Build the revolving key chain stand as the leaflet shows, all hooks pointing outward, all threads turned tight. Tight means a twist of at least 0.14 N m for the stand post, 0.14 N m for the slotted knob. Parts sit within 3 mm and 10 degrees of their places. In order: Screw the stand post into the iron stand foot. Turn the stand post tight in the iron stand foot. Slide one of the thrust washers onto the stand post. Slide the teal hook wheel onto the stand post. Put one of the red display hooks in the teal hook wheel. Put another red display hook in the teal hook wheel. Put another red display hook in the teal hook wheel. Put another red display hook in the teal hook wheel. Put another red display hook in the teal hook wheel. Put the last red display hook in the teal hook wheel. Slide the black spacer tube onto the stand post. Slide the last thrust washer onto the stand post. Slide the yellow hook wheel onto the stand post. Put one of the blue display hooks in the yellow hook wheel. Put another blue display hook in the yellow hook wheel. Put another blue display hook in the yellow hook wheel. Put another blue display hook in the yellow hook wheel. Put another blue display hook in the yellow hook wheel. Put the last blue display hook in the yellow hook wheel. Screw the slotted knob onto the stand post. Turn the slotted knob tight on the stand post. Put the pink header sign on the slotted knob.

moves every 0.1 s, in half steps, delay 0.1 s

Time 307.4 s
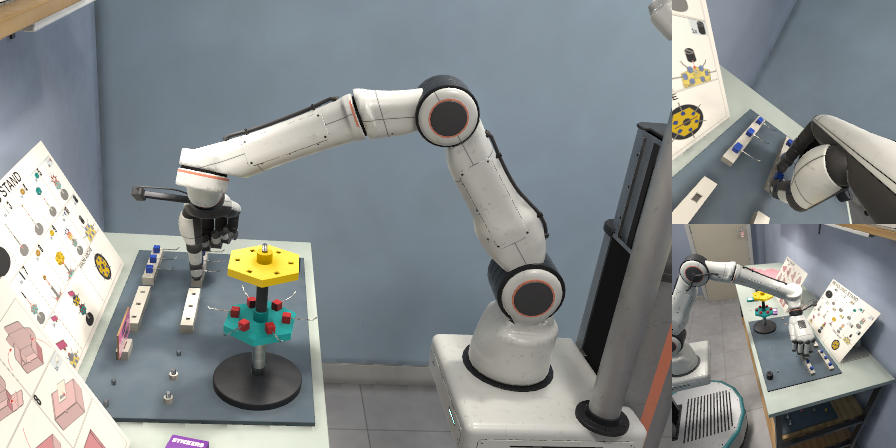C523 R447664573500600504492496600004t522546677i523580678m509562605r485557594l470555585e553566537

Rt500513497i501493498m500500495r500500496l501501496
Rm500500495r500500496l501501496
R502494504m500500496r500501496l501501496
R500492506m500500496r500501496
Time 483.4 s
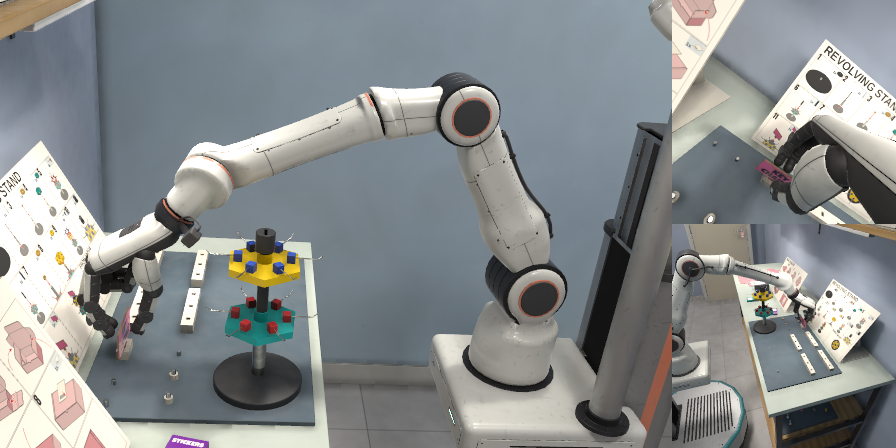C523 R429658505501600500400501491022t521545676i533588678m509588678r486557594l470556584e559563529

Rt500504500i500495500m500495500
Rt500504500i500495500m500495500
Rt500504500i500495500m500495500
Rt500504500i500495500m500495500
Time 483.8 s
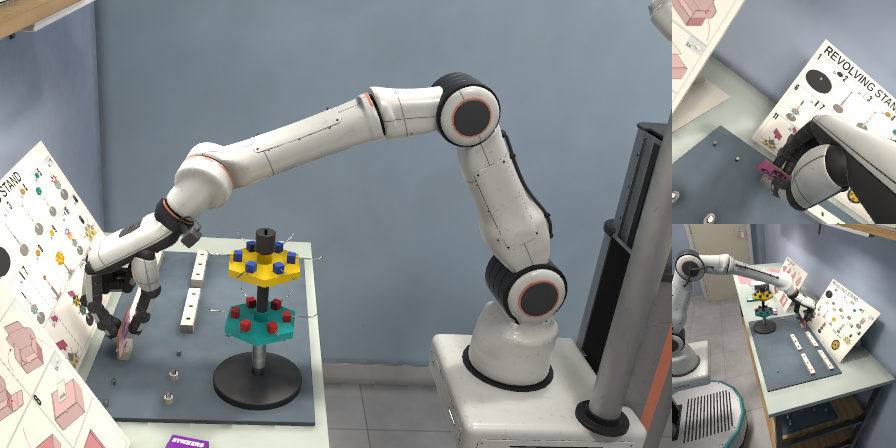C523 R429658505501600500400501491012t521549677i534582678m509582678r486557594l470556584e559563529

Rt500504500i500495500m500495500
Rt500504500i500495500m500495500
Rt500504500i500495500m500496500
Rt500501499i500499499m500499499
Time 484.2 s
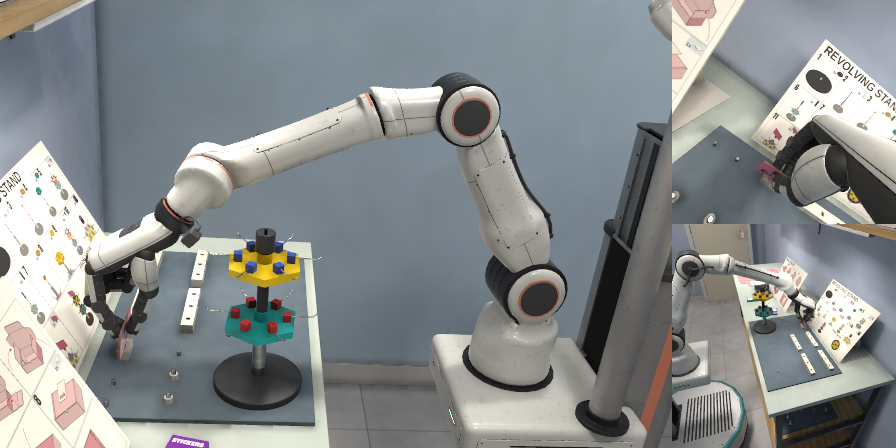C523 R429658505501600500400501491002t521553677i534577678m509577678r486557594l470556584e559563529

Rt501508497i499497498m500497498r500500498l500500498
Rt502516494i498494497m499494496r500500496l500500496
Rt502519494i498492497m499492496r500500496l501500496
R502496502t502517494r500500496l501501496
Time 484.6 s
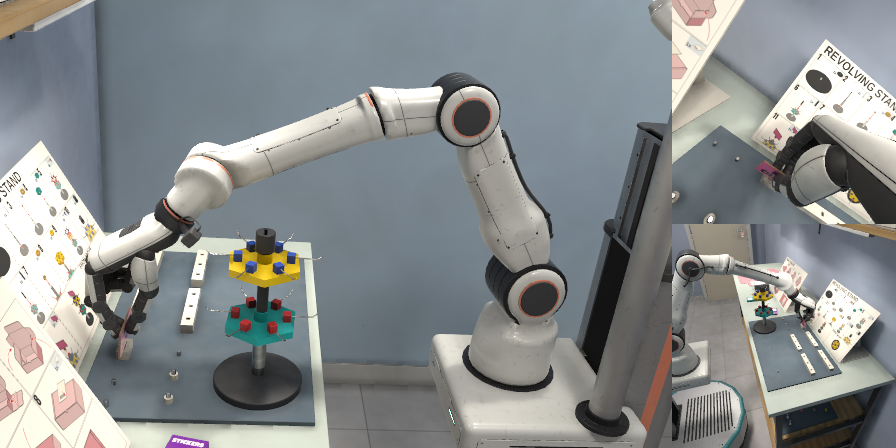C523 R429658505501600500400501491000t522555676i534575678m509575678r486557592l470556582e559563529

R502488502i498491497r500500496l501501496
R502476502r500500496
R502466500r500501496l500501497
R502456500r500501496l500501497
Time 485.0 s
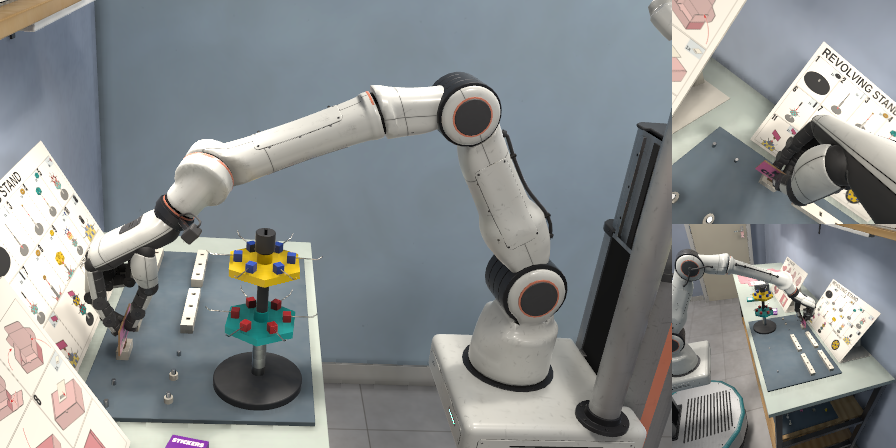C523 R429656505501600500400501492000t522556676i534575678m508575678r486557587l470557577e559562529

R502432500
R506410500r499501496l500501497
R510394499500502500500
R516388497
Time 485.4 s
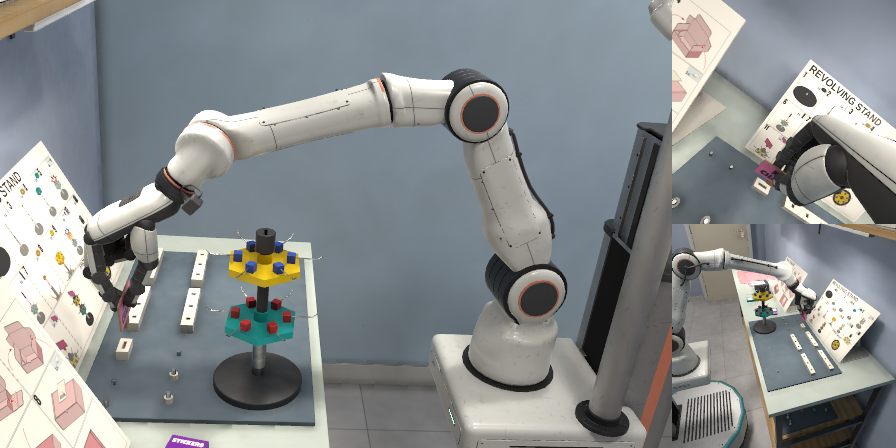C523 R429643505500600500400500492000t522556676i534575678m508575678r486558583l470558574e562561530

R522388495r500502498l500501499
R530388494
R541392490
R551398489t501515495r499502499
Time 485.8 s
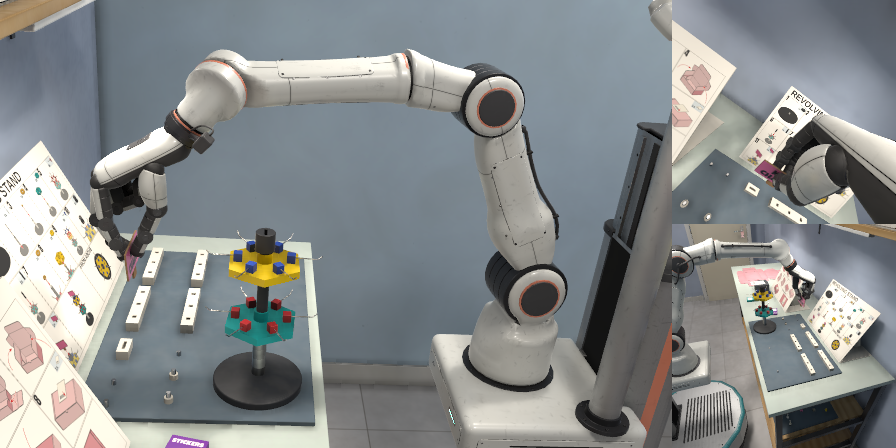C523 R434619504500600500400500493000t522556676i534575678m508575678r486560580l469559572e568558530

R565408486500502498500
R577418483
R589434479
R597446480
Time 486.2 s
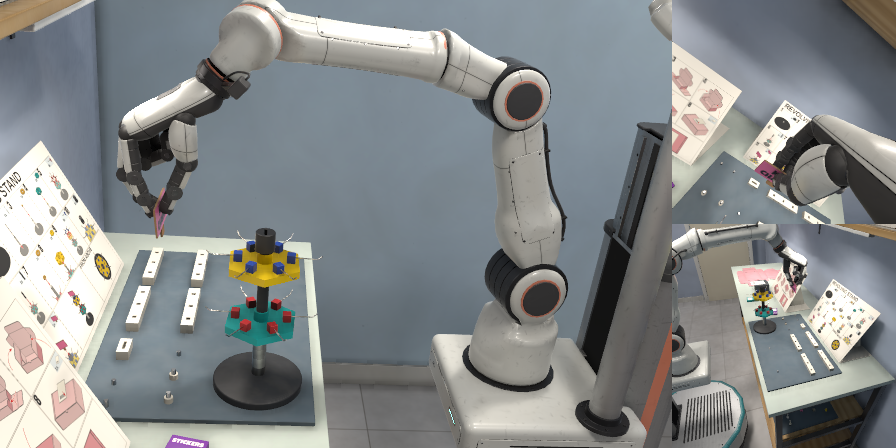C523 R444601501500600499400500494000t521556676i534575678m508575678r485561579l469559572e579555531

R606456478
R608462477500502498500
R602472476
R589482479
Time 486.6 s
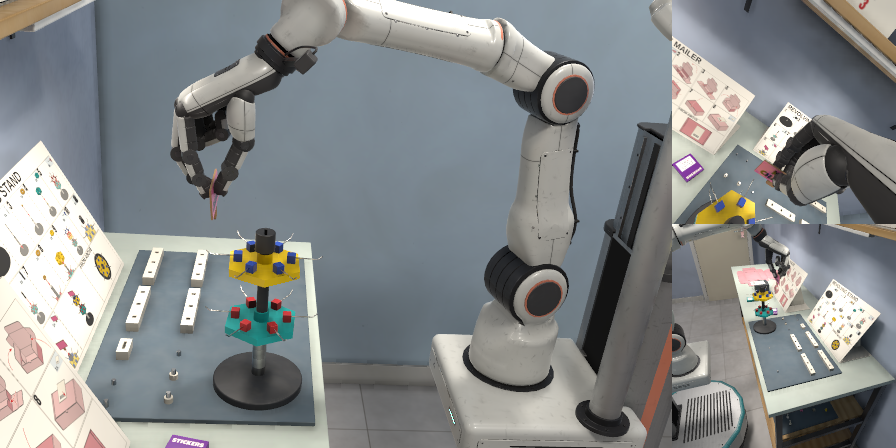C523 R468589496499600500400499494000t521556676i534575678m508575678r485561579l469559572e596552535

R565498486
R536508494
R514510499
hold
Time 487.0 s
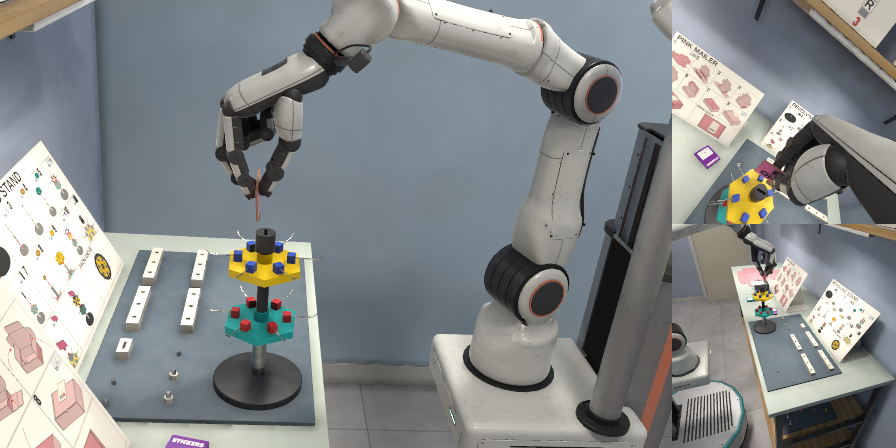C523 R482587493499600500400499495000t521556676i534575678m508575678r485561579l469559572e607552539

hold
hold
R508502500500496504500
R514506499498492508500
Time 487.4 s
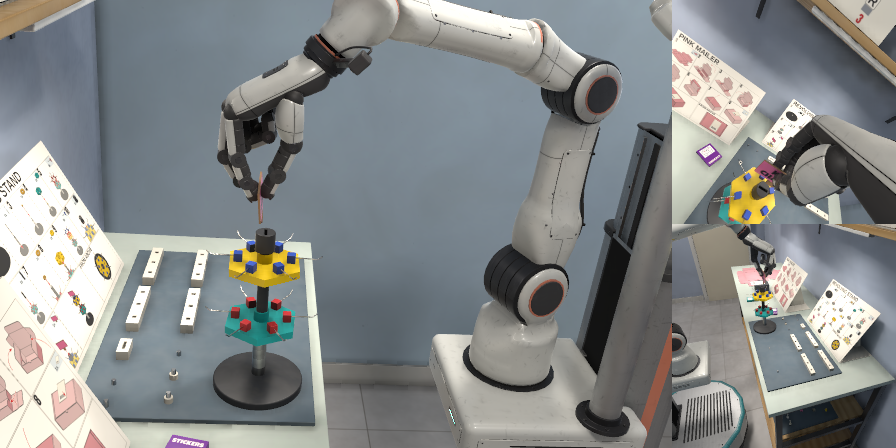C523 R483588493500600500400500495000t521556676i534575678m508575678r485561579l469559572e607552539

R518508499495490510500
R516510501495490510500
R512512503498492508500
R506512502498496504500
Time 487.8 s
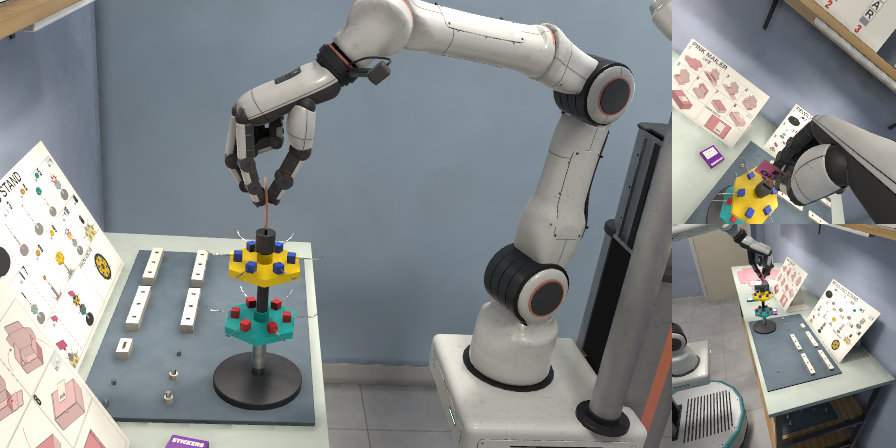C523 R485590492495600498401495489000t521556676i534575678m508575678r485561579l469559572e614553542

R502512502
R500510500
hold
hold
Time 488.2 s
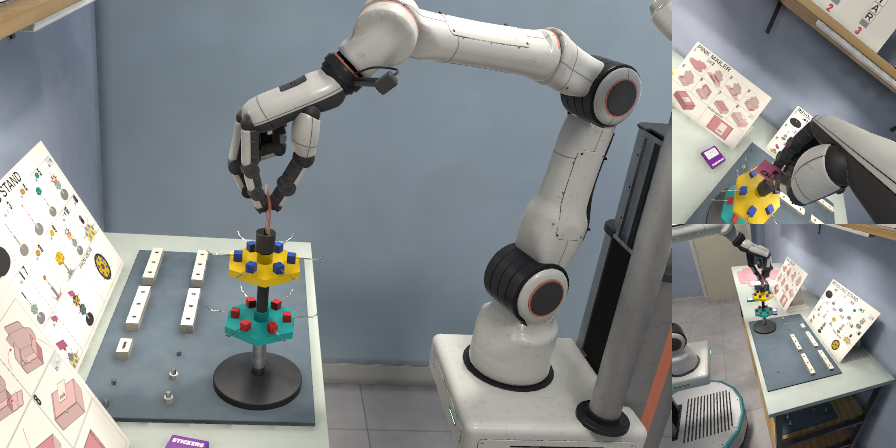C523 R486592492492600496401492486000t521556676i534575678m508575677r485561579l469559572e616553543

hold
R500494502
R498486502
R492482500
R486486499
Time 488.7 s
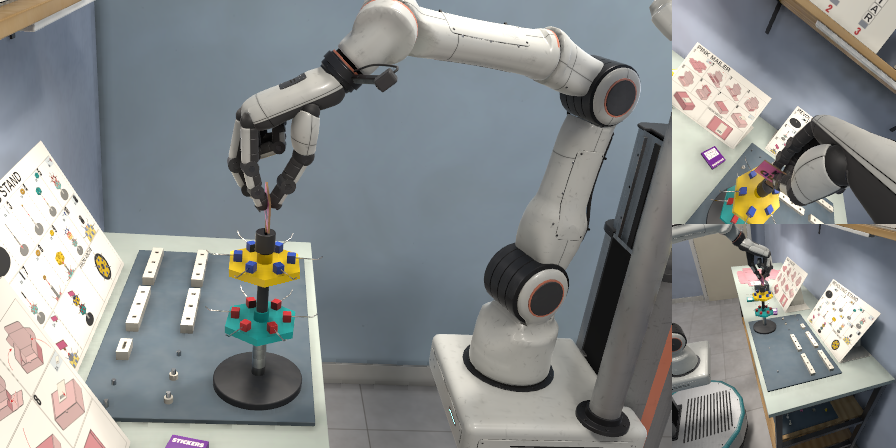C523 R486591492493600496401492486000t521556676i534575678m508575678r485561579l469559572e616553543

R488492499
hold
hold
hold
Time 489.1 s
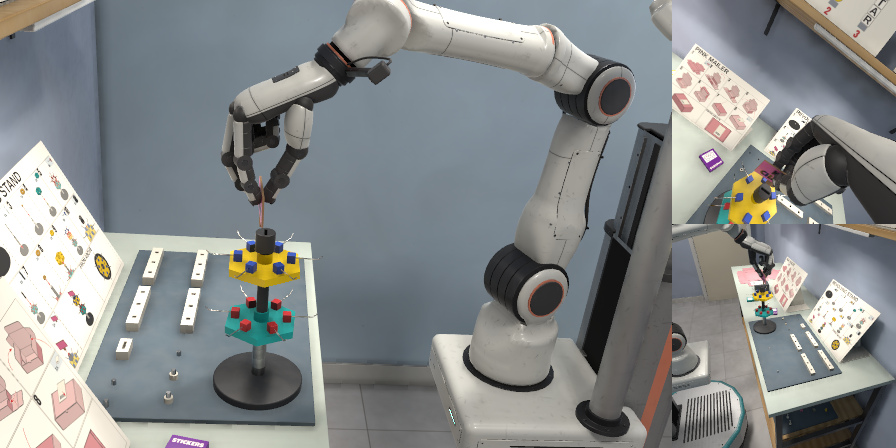C523 R483589492493600497401492486000t521556676i534575678m508575678r485561579l469559572e613553542

R506500502500504500500
R510502505500510500500
R512506505500510502500
R510512503500508502500
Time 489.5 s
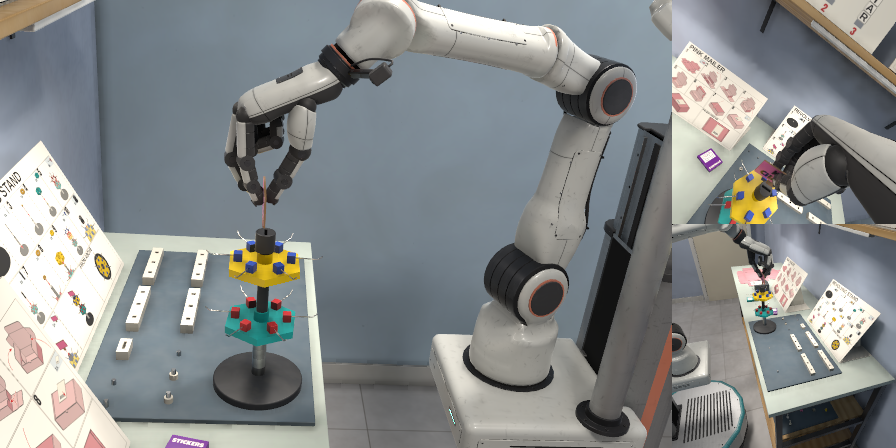C523 R485590492492600497401492491000t521556676i534575678m508575678r485561579l469559572e614553542

R506512502500506500500
R504510502
R502510502
R500508500i498490496
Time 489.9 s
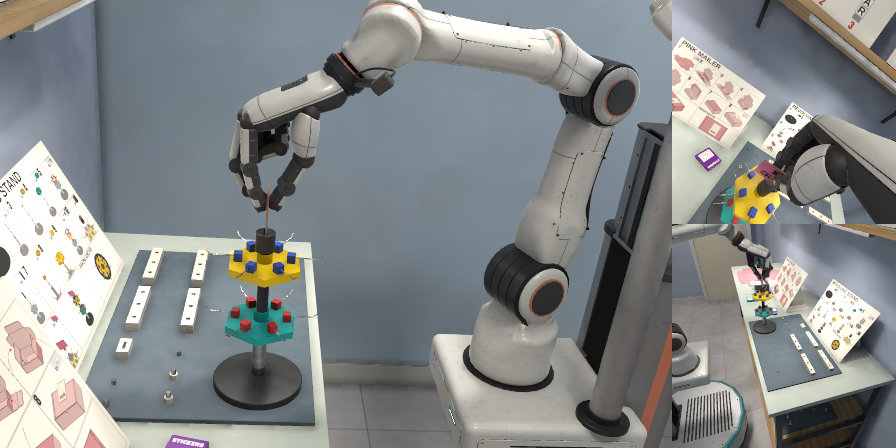C523 R486592492492600497401492494000t521556676i534575678m508575678r485561579l469559572e616553543

hold
hold
hold
R502504502
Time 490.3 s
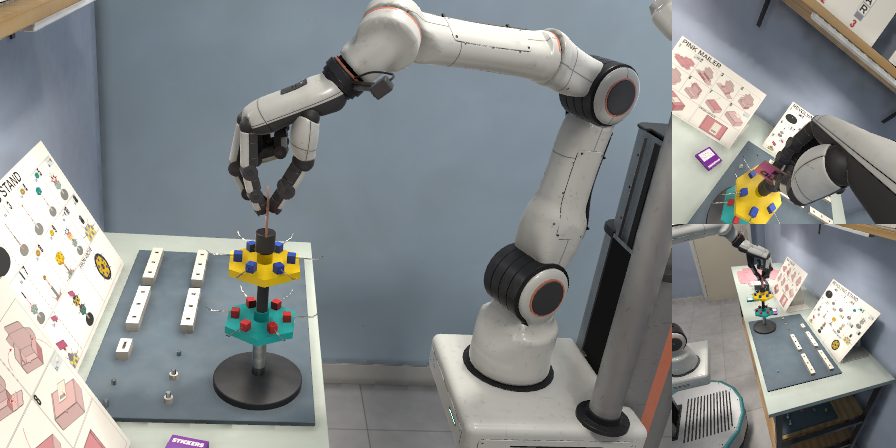C523 R486593492492600497401492494000t521556676i534575678m508575678r485561579l469559572e616553543

R502510502
R500512502
R500510502
hold
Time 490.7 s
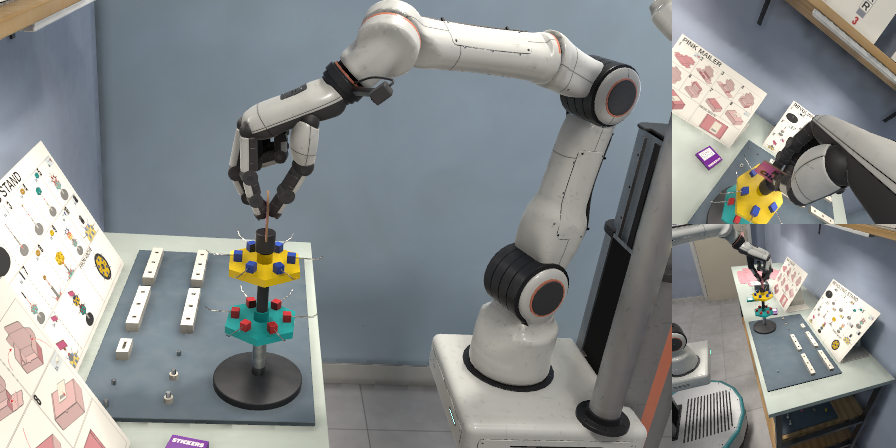C523 R486595492492600497401492494000t521556676i534575678m508575678r485561579l469559572e616553544

hold
Rt500511496i498493497m500494497
Rt500504499i499498499m500498499
Rt500499500i500501500m500501500
Rt500499500i500501500
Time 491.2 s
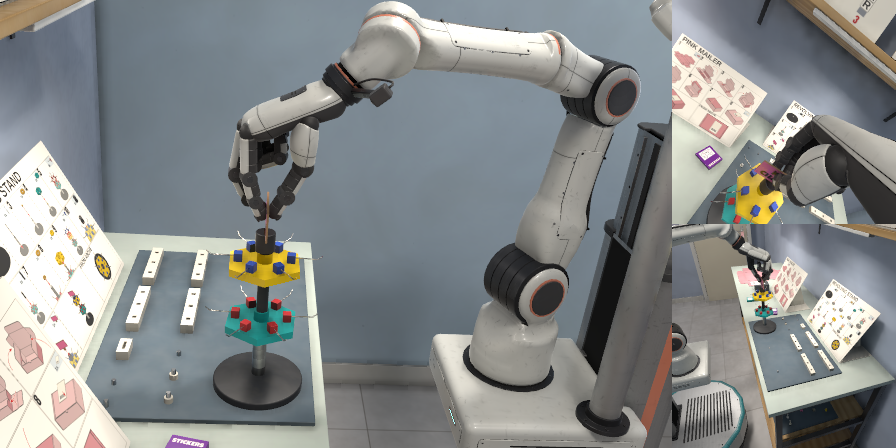C523 R486595492492600497401492494000t521555676i534575678m509575678r485561579l469559572e616553544

Rt500498500i500502500m500502500
Rt500498500i500502500m500502500
Rt500494500i500507500m500507500r500499502l500499502
Rt500489500i500513500m500512500
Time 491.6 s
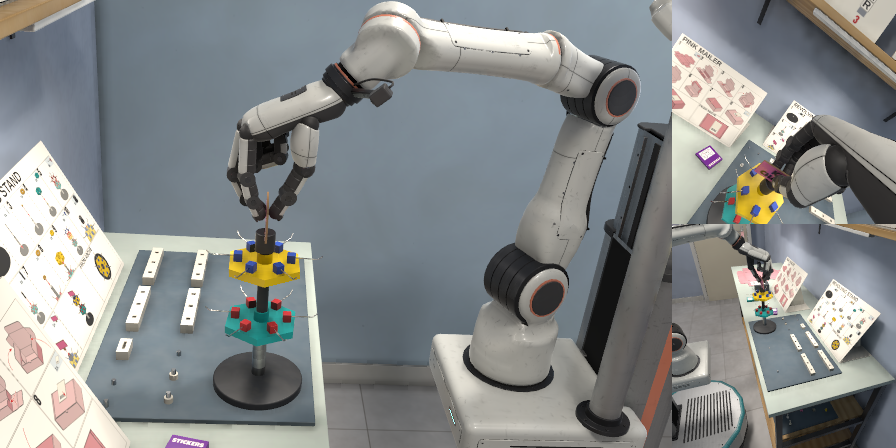C523 R486596492492600497401492494004t521553676i534578678m509578678r485561579l469559572e616553544

Rt500484500i500516500m500516500r500497508l501497507
Rt500486500i500515500m500515500r500498506l501499504
Rr501497506l501498508
Rr501498505l501499506
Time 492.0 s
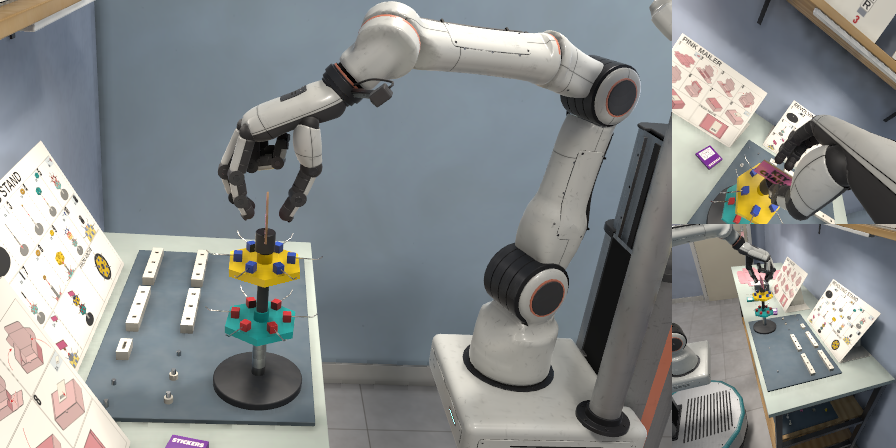C523 R486596492492600497401492494038t521536676i534595678m509596678r486558587l469557578e616553544

hold
Rr500500503
Rr499500502l500500501
R500488502r499501502
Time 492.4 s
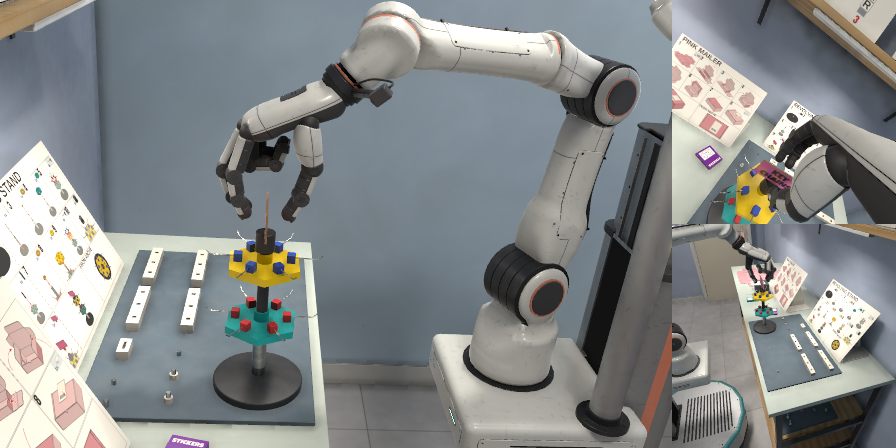C523 R486596492492600497401492494043t521534676i534598678m509598678r486556591l470556584e616553544

R500474502r500501502
R502460502
R502452502
R503442512
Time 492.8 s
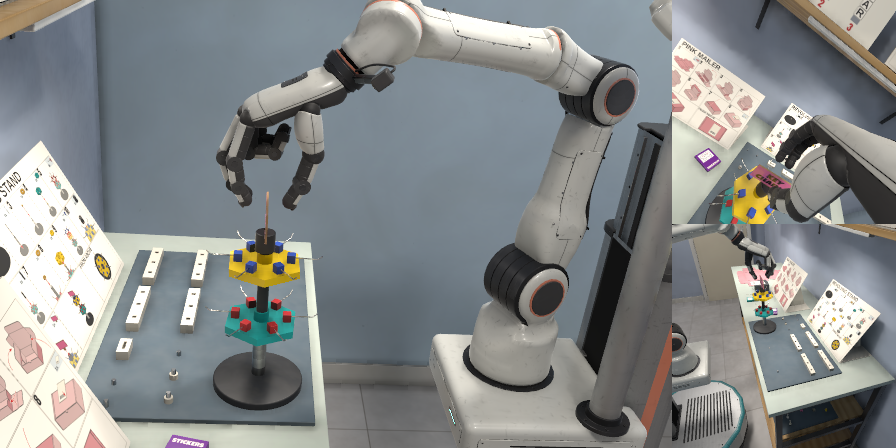C523 R486591492492600497401492494043t521534676i534598678m509598678r486557593l469556584e616553543

R506442528
R514454559
R521476585
R526492600
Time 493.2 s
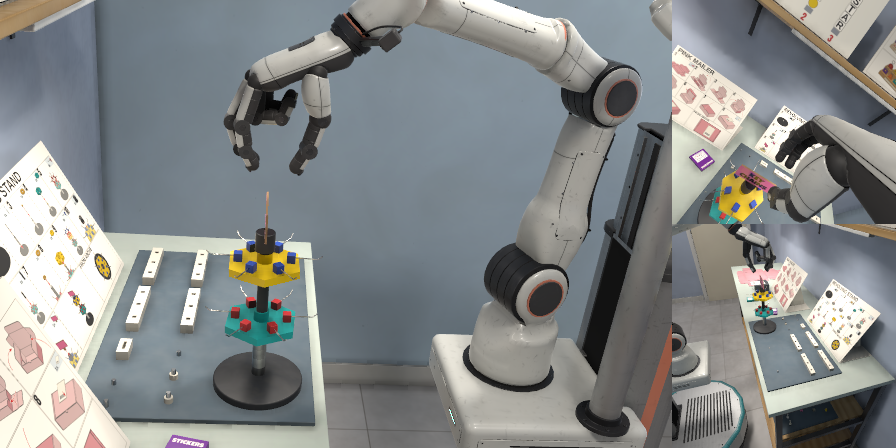C523 R488579501492600497401491494043t521534676i534598678m509599678r486557593l469556584e616553542

R526498604
R524498602
R522500592
R516500567
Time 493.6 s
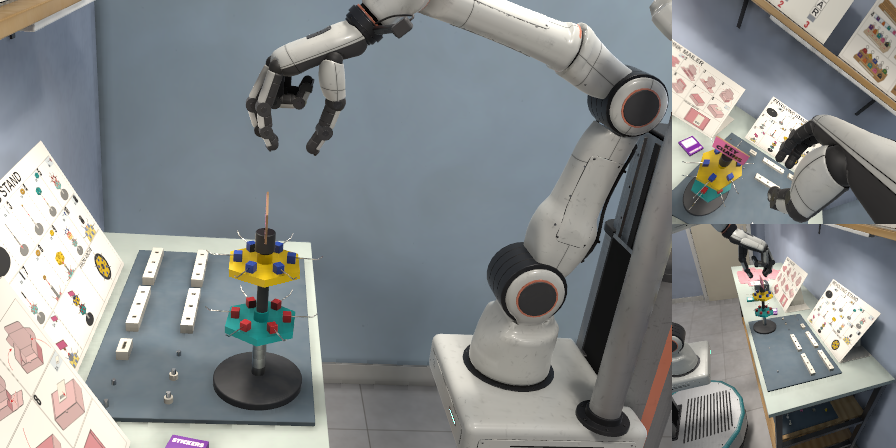C523 R493578523491600496401491494043t521534676i534598678m509599678r486557593l469556584e626555539

R509500543
R505500520
R502500506
hold
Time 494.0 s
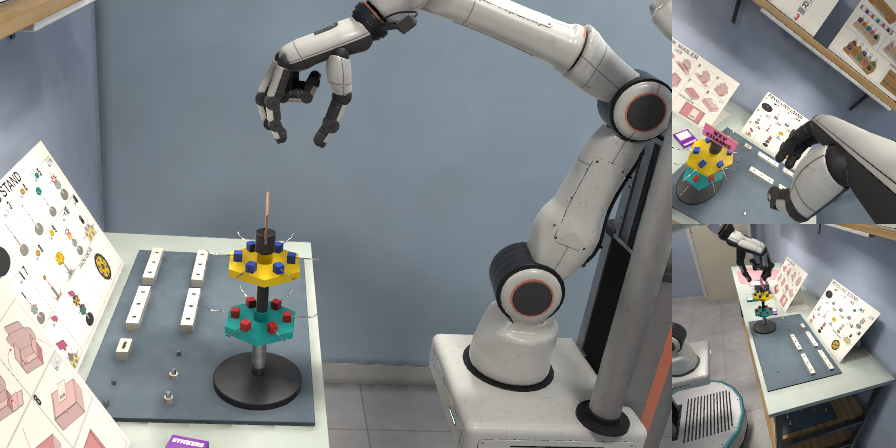C523 R495578531492600496401491494043t521534676i534598678m509599678r486557593l469556584e629556535

hold
hold
hold
R498500500
hold
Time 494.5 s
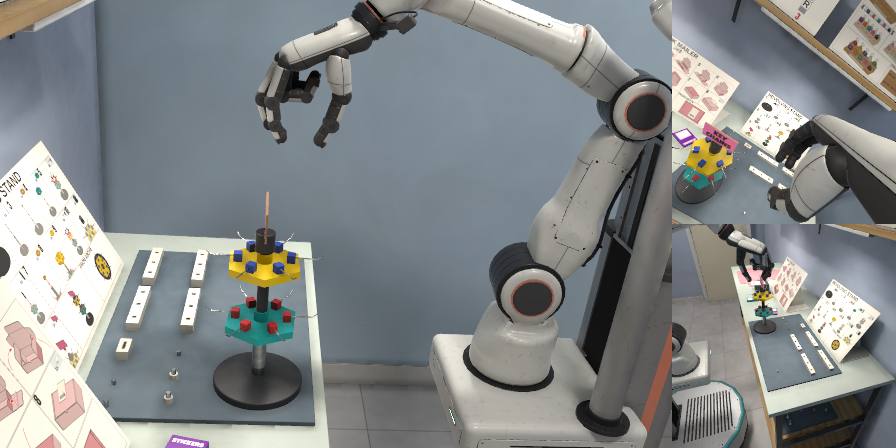C523 R495578531492600497401492494043t521534676i534598678m509599678r486557593l469556584e629556535

hold
hold
hold
hold
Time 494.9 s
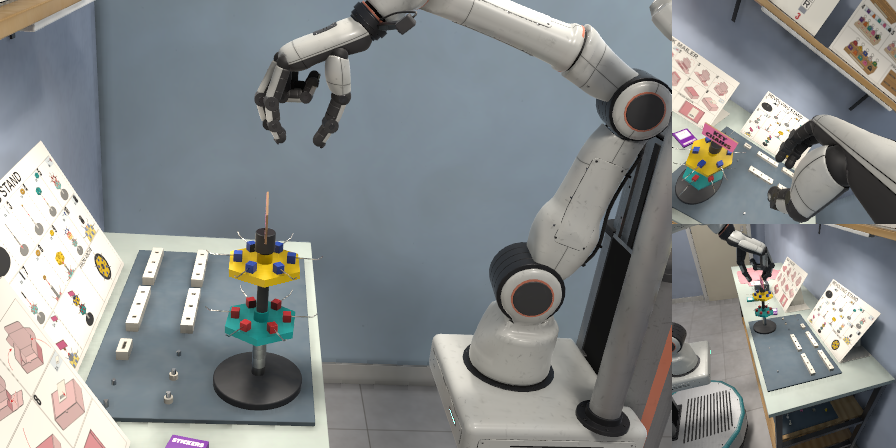C523 R495578531492600497401492494043t521534676i534598678m509599678r486557593l469556584e628556535

hold
hold
hold
hold
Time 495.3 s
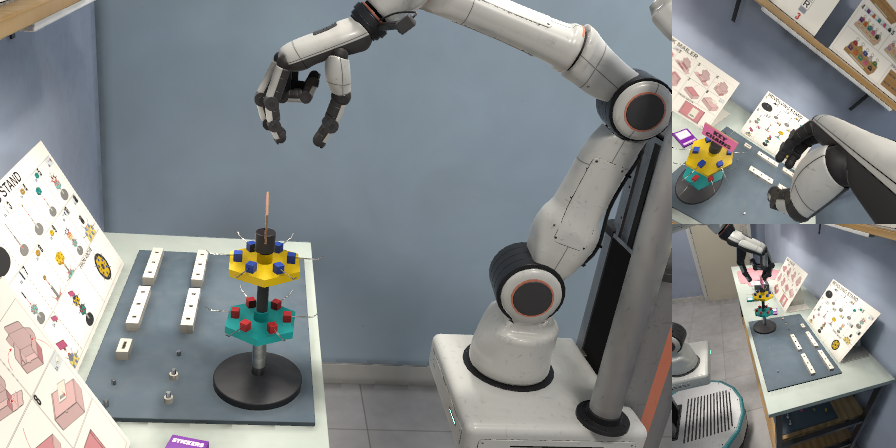C523 R495578531492600497401492494043t521534676i534598678m509599678r486557593l469556584e628556535

done
